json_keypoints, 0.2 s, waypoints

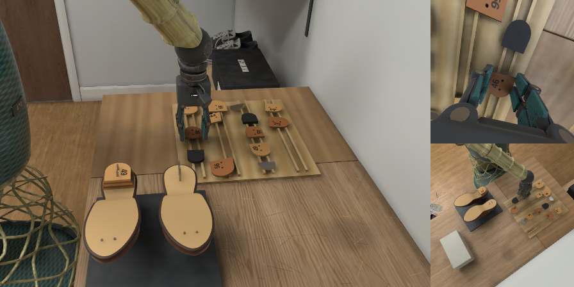R 629 31 45, 0 0 -100, -99 -17 0, 46. Base. Camera 694 -889 655, -1 82 -58, 100 3 3
{"arm": {"points": [629.3, 31.5, 165.2, 661.3, 36.7, 45.1, 596.6, 25.6, 45.3]}, "base": [0.0, 0.0, 0.000]}

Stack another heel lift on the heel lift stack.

{"arm": {"points": [591.6, -49.7, 235.2, 618.5, -45.5, 115.1, 563.9, -54.3, 115.3]}, "base": [0.1, 0.0, 0.001]}
